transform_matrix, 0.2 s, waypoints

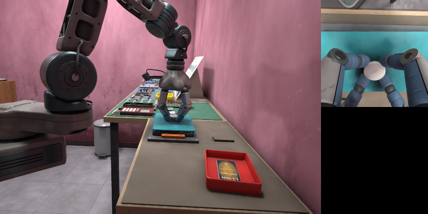R 491 -168 48, 0 0 -100, 100 5 0, 30, tips 0 -25 156, 25 0 156, 0 24 156, -24 0 156. Base. Camera -26 -689 240, 64 74 -21, 76 -65 3
matrix: -0.050 0.999 0.000 0.491 0.999 0.050 0.002 -0.168 0.002 0.000 -1.000 0.048; gripper: 0.030; thumb: 0.000 -0.025 0.156; index: 0.025 0.000 0.156; middle: 0.000 0.024 0.156; ring: -0.024 0.000 0.156
base: 0.000 0.000 0.000

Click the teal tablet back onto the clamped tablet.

matrix: -0.046 0.999 0.000 0.491 0.999 0.046 0.002 -0.168 0.002 0.000 -1.000 0.044; gripper: 0.015; thumb: 0.000 0.007 0.136; index: -0.021 0.000 0.122; middle: 0.002 -0.021 0.121; ring: 0.019 0.000 0.124
